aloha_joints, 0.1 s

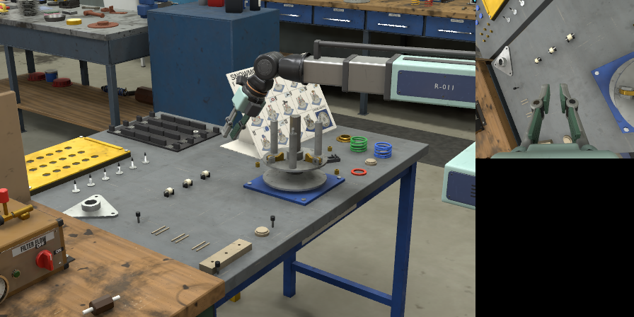R joints -12 90 87 89 5 -59 -140, 782 174 194, 48 18 -86, -39 -83 -39, 17. Torso joints 701. Base. Camera -333 1516 795, 59 -72 -36, -78 -62 -2
[-0.211, 1.569, 0.087, 0.089, 0.084, -1.036, -2.441, 0.18, 0.701, 0.000, 0.000, 0.000]

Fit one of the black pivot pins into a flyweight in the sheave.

[-0.340, 1.480, 0.091, 0.093, -0.082, -0.731, -2.446, 0.18, 0.701, 0.000, 0.000, 0.000]
